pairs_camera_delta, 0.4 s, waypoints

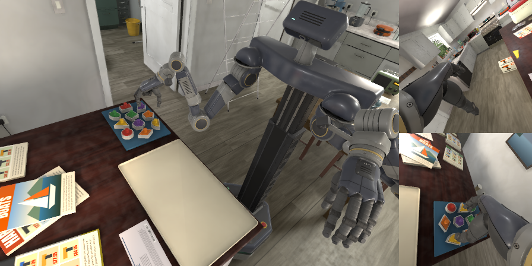R -230 -134 1025, -13 74 66, -99 -6 -13, 70, tips 15 4 124, 24 89 125, 7 89 125, -10 40 66, -22 39 59. L 269 176 468, -32 89 32, 41 -17 89, 96, tips 15 12 123, 21 -106 124, 4 -106 125, -13 -107 122, -28 -104 102. Base. Camera 821, 12 -73 -67

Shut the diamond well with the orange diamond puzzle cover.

R: position x=+46 y=-13 z=-2 rotation rx=+0.5 ry=-1.2 rz=-1.9 grip=+1 thumb thumb_x=+0 thumb_y=+0 thumb_z=+0 index index_x=+0 index_y=+0 index_z=+0 middle middle_x=+0 middle_y=+0 middle_z=+0 ring ring_x=+0 ring_y=+0 ring_z=+0 little little_x=+0 little_y=+0 little_z=+0 | L: position x=+0 y=+2 z=-1 rotation rx=+0.1 ry=+0.0 rz=+0.0 | base forward=+0 left=+0 turn_left=+0.0
